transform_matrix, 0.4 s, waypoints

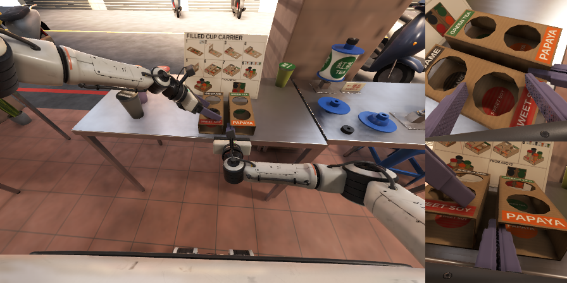R 595 -61 827, 97 -3 -25, -3 -100 0, 2. L 644 17 874, 36 -63 -69, -87 -49 0, 96. Base. Camera 144 2 1265, 64 2 -77, 3 -100 0
right matrix: 0.255 -0.026 0.967 0.595 -0.003 -1.000 -0.026 -0.061 0.967 0.004 -0.255 0.827; gripper: 0.002
left matrix: 0.340 -0.869 0.358 0.644 -0.604 -0.494 -0.625 0.017 0.720 -0.003 -0.694 0.874; gripper: 0.096
base: 0.000 0.000 0.000

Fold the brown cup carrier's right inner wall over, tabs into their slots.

right matrix: 0.264 -0.021 0.964 0.596 -0.006 -1.000 -0.020 -0.057 0.965 0.000 -0.264 0.822; gripper: 0.000
left matrix: 0.347 -0.873 0.342 0.642 -0.616 -0.487 -0.619 0.018 0.707 0.004 -0.707 0.863
base: 0.000 0.000 -0.001
